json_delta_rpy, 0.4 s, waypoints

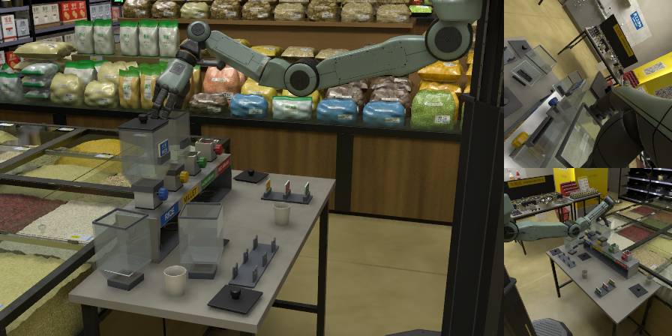R 780 -339 1082, 28 -18 -94, 56 83 1, 103, tips 18 -7 148, 31 118 151, 8 111 150, -13 51 68. Base. Camera 1032 1436 1512, -26 -91 -32, -96 28 -1

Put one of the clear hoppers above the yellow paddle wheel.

{"arm": {"position": {"x": -0.1, "y": -0.6, "z": -1.7}, "rotation": {"roll": -0.1, "pitch": 0.1, "yaw": 0.0}, "grip": 0.94, "thumb": {"thumb_x": 0.3, "thumb_y": -2.9, "thumb_z": -0.4}, "index": {"index_x": 0.0, "index_y": 1.8, "index_z": 0.0}, "middle": {"middle_x": 0.0, "middle_y": 5.5, "middle_z": 0.0}, "ring": {"ring_x": 0.0, "ring_y": 0.1, "ring_z": 0.0}}}
